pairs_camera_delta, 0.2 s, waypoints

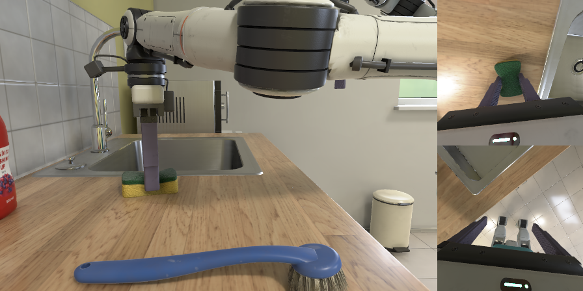R 258 -147 691, 1 98 18, 71 -13 70, 128. L -123 61 533, 1 98 18, -26 -17 95, 48. Camera 1085, -1 -98 -18

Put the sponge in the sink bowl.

R: position x=-1 y=+0 z=+0 rotation rx=+0.0 ry=+0.0 rz=-0.1 | L: position x=-21 y=+5 z=-5 rotation rx=-0.1 ry=+0.0 rz=-0.2 grip=-2
